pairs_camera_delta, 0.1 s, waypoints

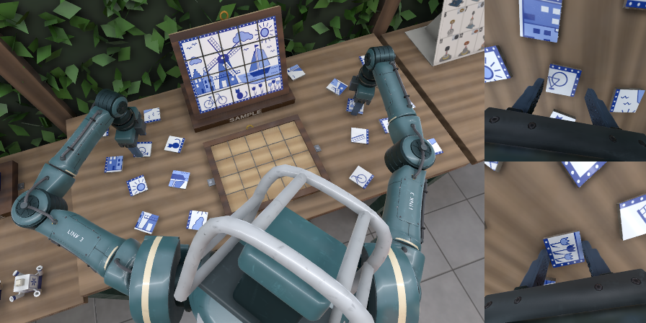R 385 -193 1021, 3 45 89, -27 86 -43, 54. L -325 -59 961, 5 43 90, -1 -90 44, 69. Base. Camera 864, -4 -44 -90

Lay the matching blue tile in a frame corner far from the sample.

R: position x=+0 y=-4 z=-9 rotation rx=+0.1 ry=+0.0 rz=+0.0 grip=-8 | L: position x=-1 y=+0 z=-1 rotation rx=+0.0 ry=-0.1 rz=-0.2 | base forward=+0 left=+0 turn_left=+0.0
